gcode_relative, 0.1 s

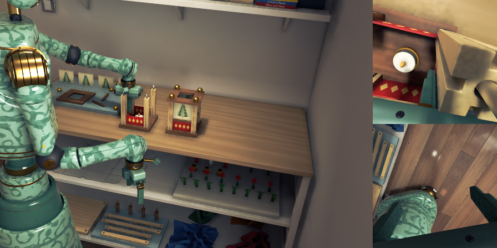R 370 -297 722, 0 0 -100, 0 -100 0, 110. L 507 157 847, 0 0 -100, -78 63 0, 1. Base. Camera -17 -1366 1625, 43 77 -47, 89 -46 6

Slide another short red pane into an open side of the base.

T2 G91 G1 X0.3 Y-0.1 Z-0.2 A0.0 B0.0 C0.0 S30.2
